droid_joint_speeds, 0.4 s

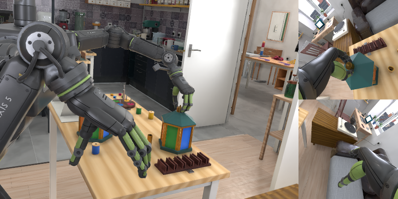R joints 8 56 45 123 70 -114 8, 332 -457 1103, 0 0 -100, 100 0 0, 96, tips 15 -12 123, 21 106 124, 4 106 125, -13 107 122, -28 104 102. L joints 102 51 -114 80 121 -43 -34, 579 252 983, 1 -1 -100, -66 75 -2, 20, tips 16 -28 124, 24 -64 125, 6 -63 125, -10 -43 56, -22 -42 51. Torso joints 448. Base. Camera 360 -902 1356, 7 96 -29, 99 -4 10

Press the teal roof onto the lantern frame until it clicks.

[0.00, -0.01, 0.01, 0.01, 0.00, -0.01, 0.00, 0.00, 0.000, 0.000, 0.000, 0.000, 0.000, 0.000, 0.000, 0.000, 0.000, 0.000, 0.000, 0.000, 0.000, 0.000, 0.000, 0.06, 0.00, -0.07, 0.01, 0.07, 0.03, -0.03, 0.94, 0.000, 0.000, 0.000, 0.000, 0.000, 0.000, 0.000, 0.000, 0.000, 0.000, 0.000, 0.000, 0.000, 0.000, 0.000, 0.001, 0.000, 0.000, 0.000]
